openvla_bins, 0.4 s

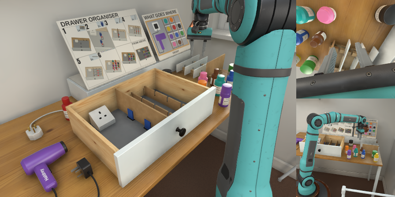R 247 -228 962, 3 85 53, -96 -12 24, 44. Base. Camera 500, -4 -85 -53

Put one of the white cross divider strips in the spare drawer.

174 101 184 130 193 169 101 128 128 128
